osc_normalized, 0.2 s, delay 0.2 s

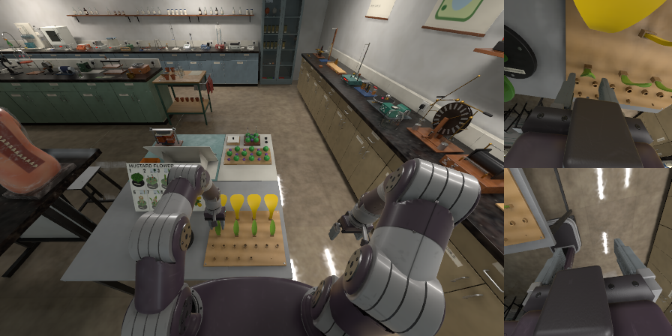R 315 -375 229, 0 0 -100, 0 -100 0, 94. L 429 175 84, -17 0 -99, 0 -100 0, 46. Base. Camera 25 -1 900, 71 0 -70, 0 -100 0

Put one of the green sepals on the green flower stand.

[0.000, 0.000, 0.000, 0.000, 0.000, 0.000, -1.00, 0.000, 0.000, 0.000, 0.000, 0.000, 0.000, 0.02, 0.000, 0.000, 0.000]
